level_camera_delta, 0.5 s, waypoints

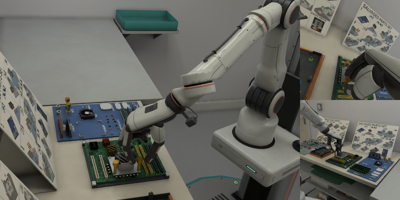R 48 711 901, 0 100 0, -100 0 5, 22, tips 21 45 176, 33 88 178, 9 88 178, -14 57 94, -30 55 84. Base. Camera 791, 5 49 87, 99 -11 0

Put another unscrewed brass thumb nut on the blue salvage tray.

R502499500500500500487t500507501i500495500m500490500l500500500 B500500500
